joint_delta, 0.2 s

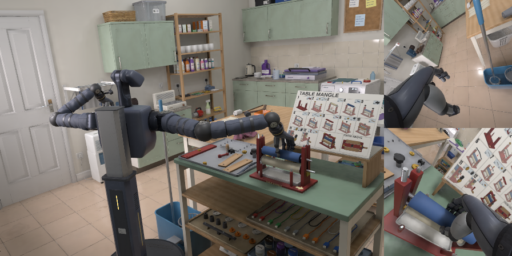R joints 91 129 -81 55 111 -71 -48, 43 -835 145, 0 0 -100, 87 -49 0, 37, tips 15 21 124, 22 73 125, 4 73 125, -12 73 122, -27 70 109. L joints 73 84 -37 128 86 -93 42, 410 344 271, 0 1 -100, -100 0 0, 75, tips 15 -2 125, 24 -92 125, 6 -92 126, -10 -40 66, -21 -40 59. Torso joints 664. Base. Camera -1457 -895 701, 91 31 -26, 30 -95 -8

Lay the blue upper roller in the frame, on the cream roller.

R508503491506497506500485t503548478i499472491m500485494r500492498l500500500 L498504500500501504498501t500500500i500500500m500500500r500500500l500500499 B500500500
